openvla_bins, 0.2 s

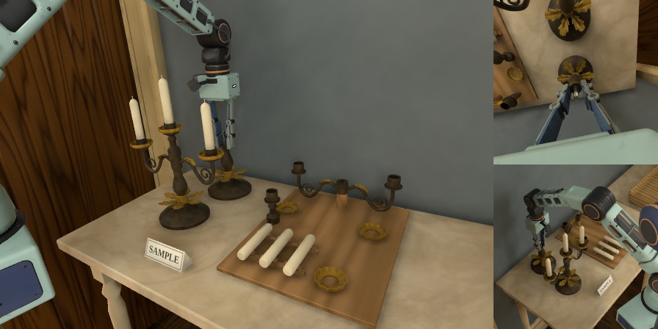R -63 -68 920, 7 93 37, -86 -13 49, 25. Camera 428, -8 -93 -37

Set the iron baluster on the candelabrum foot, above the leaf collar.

129 131 130 128 128 128 75
